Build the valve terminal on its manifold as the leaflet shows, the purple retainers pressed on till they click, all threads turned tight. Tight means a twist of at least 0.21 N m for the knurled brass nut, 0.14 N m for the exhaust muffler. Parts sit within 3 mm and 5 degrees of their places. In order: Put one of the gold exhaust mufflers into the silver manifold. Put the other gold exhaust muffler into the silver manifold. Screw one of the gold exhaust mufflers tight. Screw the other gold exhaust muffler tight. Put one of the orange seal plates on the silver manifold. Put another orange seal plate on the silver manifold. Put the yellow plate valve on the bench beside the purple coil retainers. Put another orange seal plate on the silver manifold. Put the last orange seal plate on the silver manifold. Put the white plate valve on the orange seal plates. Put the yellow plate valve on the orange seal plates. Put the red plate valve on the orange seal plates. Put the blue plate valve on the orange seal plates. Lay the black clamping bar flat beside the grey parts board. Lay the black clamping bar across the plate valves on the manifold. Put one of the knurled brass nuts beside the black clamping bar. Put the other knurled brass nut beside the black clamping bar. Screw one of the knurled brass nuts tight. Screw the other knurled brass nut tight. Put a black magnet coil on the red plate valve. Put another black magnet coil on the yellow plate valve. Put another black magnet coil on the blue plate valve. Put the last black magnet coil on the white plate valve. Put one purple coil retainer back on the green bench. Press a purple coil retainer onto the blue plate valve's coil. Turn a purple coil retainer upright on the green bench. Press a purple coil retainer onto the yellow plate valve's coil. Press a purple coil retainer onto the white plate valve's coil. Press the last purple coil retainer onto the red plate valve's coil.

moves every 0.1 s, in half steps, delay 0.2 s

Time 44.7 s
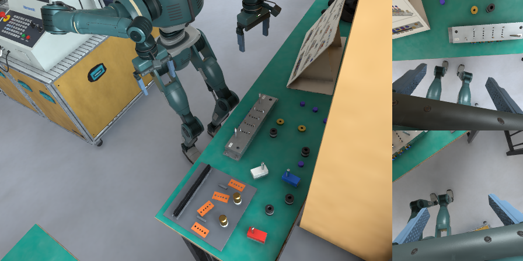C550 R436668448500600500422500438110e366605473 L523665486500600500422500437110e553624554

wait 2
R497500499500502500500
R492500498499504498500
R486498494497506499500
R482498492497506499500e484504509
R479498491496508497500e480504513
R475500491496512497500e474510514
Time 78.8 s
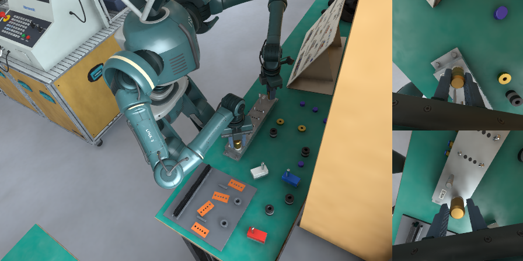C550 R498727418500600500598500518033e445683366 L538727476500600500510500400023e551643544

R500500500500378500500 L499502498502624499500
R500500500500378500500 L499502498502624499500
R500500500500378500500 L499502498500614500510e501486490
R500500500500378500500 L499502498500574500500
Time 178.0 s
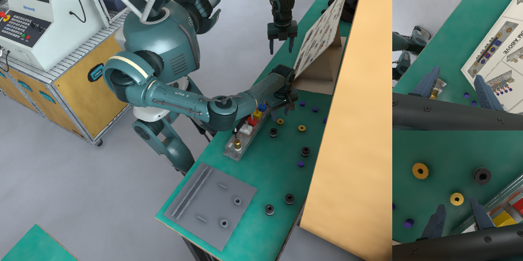C550 R543731448500600500408500460046e489659398 L554701513500600500600500492064e528637583

R500500500500500500500
hold
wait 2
R501518497
R503534496
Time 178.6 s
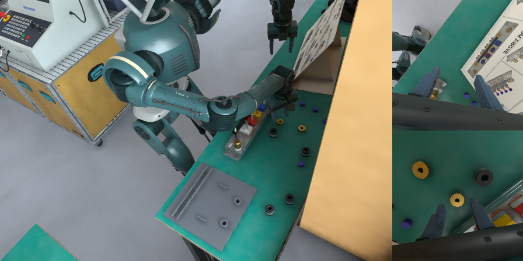C550 R543731448500600500409500459046e489659398 L554701513500600500600500492064e528637583

R501536497
R500526500
R500518500
R500514500500500500476
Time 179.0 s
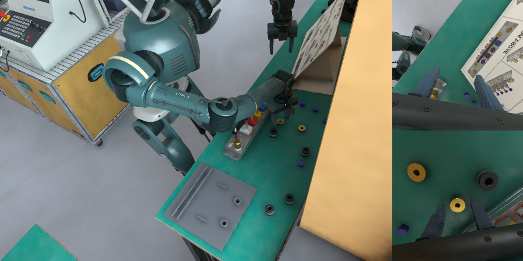C550 R543736448500600500409500459046e489662399 L554701513500600500600500492064e528637583

R500508500
hold
hold
hold
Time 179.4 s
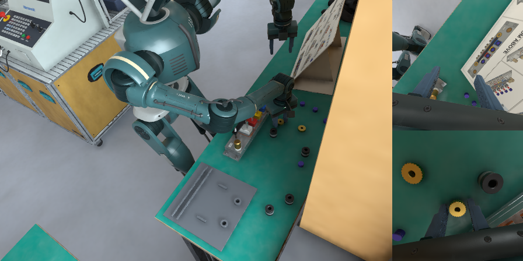C550 R543739448500600500409500459032e489663400 L554701513500600500600500492064e528637583

hold
R500496500
R500470500500500500490
R497440499 L502502495500498500500
R492408498 L504510473500484500500
R483390493500498500500 L506522444500466500481e545470449
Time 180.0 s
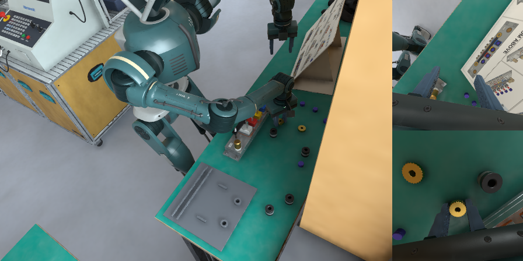C550 R543737448500600500409500459029e489662400 L554701513500600500600500492064e528637583

R468388488500486500500 L509532416500446500500e565464418
R451400481501468502500 L512538396500432500500
R434428474501440502500 L513544384500422500500
R425456470499416503500 L513546381499416498500
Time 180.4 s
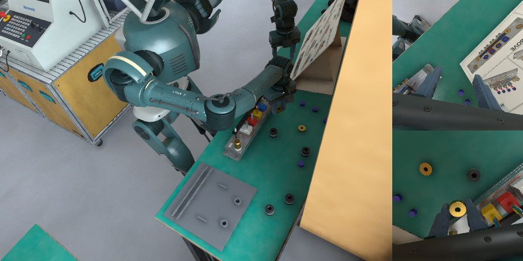C550 R540716447501600500410501456029e488651393 L556705502500600500599500514054e536632573

R419482468498404501500 L512546380499414498500
R420494470498402501500 L512546382497412499500
R420502470499402503500 L513546381497412499500e526520375
R422502469499400503500 L513546381499414498500e515526376
